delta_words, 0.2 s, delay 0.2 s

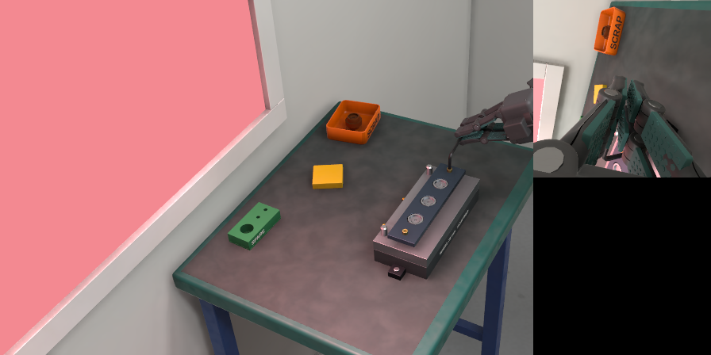R 270 836 1121, -74 50 46, 43 87 -25, 4. Camera 1746, -8 62 78, 99 13 0

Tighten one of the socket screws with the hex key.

R right 15 near 15 tipnear 1 cw 13 close 4
